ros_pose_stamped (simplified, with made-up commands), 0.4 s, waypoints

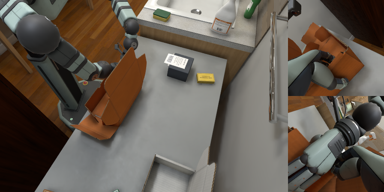R 467 -183 98, 33 8 -94, 48 84 24, 0, tips 10 37 101, 19 41 105, 2 42 105, -11 38 102. L 402 -171 36, -1 0 -100, 34 94 0, 49, tips 13 -13 104, 18 -74 105, 4 -75 105, -11 -71 102. Base. Camera 593 -722 773, -7 53 -84, 99 13 0
right_pose: {position: {x: 0.4666, y: -0.1825, z: 0.0978}, orientation: {x: 0.267, y: 0.948, z: 0.086, w: 0.152}}
right_gripper: {position: 0.0000}
right_thumb: {thumb_x: 0.0101, thumb_y: 0.0372, thumb_z: 0.1009}
right_index: {index_x: 0.0195, index_y: 0.0406, index_z: 0.1050}
right_middle: {middle_x: 0.0018, middle_y: 0.0418, middle_z: 0.1055}
right_ring: {ring_x: -0.0107, ring_y: 0.0382, ring_z: 0.1023}
left_pose: {position: {x: 0.4016, y: -0.1714, z: 0.0356}, orientation: {x: -0.170, y: -0.985, z: 0.001, w: 0.006}}
left_gripper: {position: 0.0488}
left_thumb: {thumb_x: 0.0127, thumb_y: -0.0132, thumb_z: 0.1043}
left_index: {index_x: 0.0178, index_y: -0.0742, index_z: 0.1053}
left_middle: {middle_x: 0.0038, middle_y: -0.0750, middle_z: 0.1050}
left_ring: {ring_x: -0.0107, ring_y: -0.0712, ring_z: 0.1022}
base: {forward: 0.0000, left: 0.0000, turn_left: 0.000}

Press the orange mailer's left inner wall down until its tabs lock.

right_pose: {position: {x: 0.4660, y: -0.1875, z: 0.0842}, orientation: {x: 0.266, y: 0.949, z: 0.075, w: 0.150}}
right_thumb: {thumb_x: 0.0091, thumb_y: 0.0372, thumb_z: 0.1009}
right_index: {index_x: 0.0214, index_y: 0.0453, index_z: 0.1059}
right_middle: {middle_x: 0.0028, middle_y: 0.0408, middle_z: 0.1055}
right_ring: {ring_x: -0.0107, ring_y: 0.0381, ring_z: 0.1023}
left_pose: {position: {x: 0.4032, y: -0.1715, z: 0.0347}, orientation: {x: -0.170, y: -0.985, z: 0.001, w: 0.006}}
left_gripper: {position: 0.0213}
left_thumb: {thumb_x: 0.0150, thumb_y: -0.0431, thumb_z: 0.0964}
left_index: {index_x: 0.0168, index_y: -0.0531, index_z: 0.1034}
left_middle: {middle_x: 0.0038, middle_y: -0.0657, middle_z: 0.1040}
left_ring: {ring_x: -0.0106, ring_y: -0.0661, ring_z: 0.1013}
